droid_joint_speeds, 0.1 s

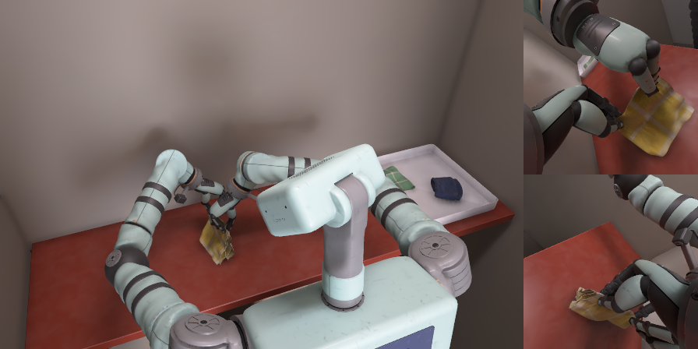R joints 89 30 -62 83 114 -73 -1, 510 82 109, 0 0 -100, 3 100 0, 0, tips 12 26 105, 17 38 104, 3 38 106. L joints 78 37 -41 69 125 -99 -20, 590 80 109, -1 0 -100, 3 100 0, 0, tips 15 -29 104, 20 -40 105, 5 -38 105. Torso joints 192. Base. Camera -274 268 947, 72 -28 -63, -36 -93 -1

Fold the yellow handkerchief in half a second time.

[-0.36, 0.33, 0.04, 0.31, -0.09, 0.08, -0.20, 1.00, 0.000, 0.000, 0.000, 0.000, 0.000, 0.000, 0.000, 0.000, 0.000, -0.05, -0.36, -0.09, -0.13, -0.40, 0.32, -0.09, 1.00, 0.000, 0.000, 0.000, 0.000, 0.000, 0.000, 0.000, 0.000, 0.000, 0.000, 0.000, 0.000, 0.00]
